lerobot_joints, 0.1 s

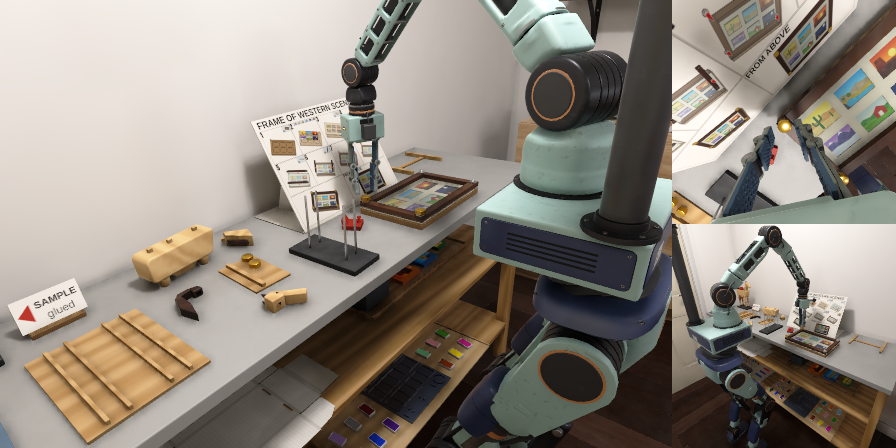R joints 21 42 11 98 -11 41 26, 535 -114 83, 0 0 -100, -50 -87 0, 37. Torso joints 384. Base. Camera -167 747 477, 63 -66 -41, -74 -66 -6
{"j1.pos": 20.6, "j2.pos": 41.8, "j3.pos": 10.7, "j4.pos": 98.1, "j5.pos": -11.3, "j6.pos": 41.1, "j7.pos": 25.8, "grip.pos": 27, "t1.pos": 383.9, "forward.pos": 0.0, "left.pos": 0.0, "turn_left.pos": 0.0}

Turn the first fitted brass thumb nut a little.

{"j1.pos": 20.4, "j2.pos": 42.9, "j3.pos": 10.4, "j4.pos": 98.3, "j5.pos": -11.5, "j6.pos": 39.8, "j7.pos": 25.8, "grip.pos": 27, "t1.pos": 383.9, "forward.pos": 0.0, "left.pos": 0.1, "turn_left.pos": 0.0}
